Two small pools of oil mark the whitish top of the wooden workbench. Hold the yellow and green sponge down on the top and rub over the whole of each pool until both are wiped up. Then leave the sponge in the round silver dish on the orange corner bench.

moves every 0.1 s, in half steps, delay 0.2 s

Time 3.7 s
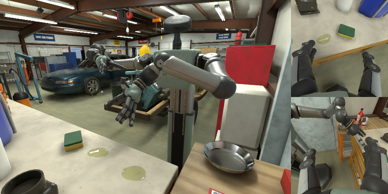C517 R456521460572535440437495422126t500425645i523574647m500574647r477574647e424524576 L464560391434565462441486579123t500571646i523430648m500430648r477399631e583537399

L411520491487492487500t500502499i500498499m500498499r500497497
L427516492489494489500r500495495
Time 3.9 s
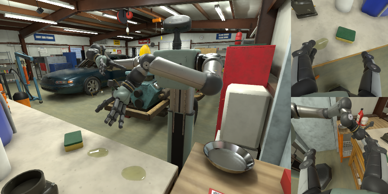C517 R455521460572535440437495422126t500425645i523574647m500574647r477574647e424524576 L453563390439567457438493578121t500570646i523431648m500431648r477401632e571534403

L451508493492494492500r500492493
L476504493496496496500
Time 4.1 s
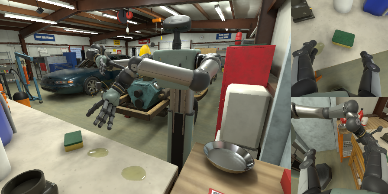C517 R455521460572535440437495422126t500425645i523574647m500574647r477574647e424524576 L443565389444568452436501577120t500569647i523432648m500432648r477403634e560530408

L496500496r500496496
L504498498r500497497
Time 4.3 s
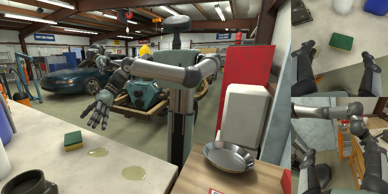C517 R455521460572535440437495422126t500425645i523574647m500574647r477574647e424524576 L438566388447568450435505576125t500572645i523429647m500429647r477401632e552528412

Lr500497497
Lr500497498
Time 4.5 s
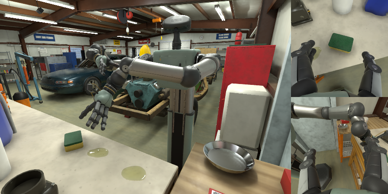C517 R456521460572535440437495422126t500425645i523574647m500574647r477574647e424524576 L438567388447568449434505575125t500572645i523429647m500429647r477400631e551527413

L502498502
Lr500498498
